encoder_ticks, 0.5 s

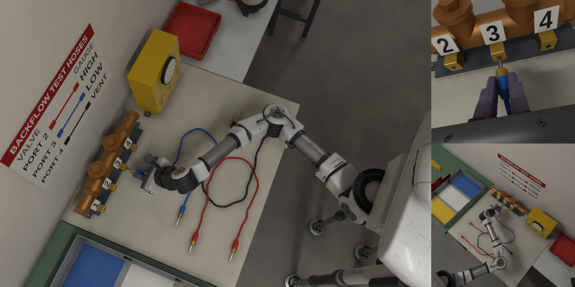R joints 28 82 -83 100 -143 77 67, 893 203 81, 77 8 -64, 10 -99 0, 16. Torso joints 621. Camera 527 421 1279, 15 -33 -93, -89 -46 3
2371,2976,1108,3186,422,2921,2807,16,621

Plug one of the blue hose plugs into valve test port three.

2363,2977,1110,3164,424,2910,2797,0,621
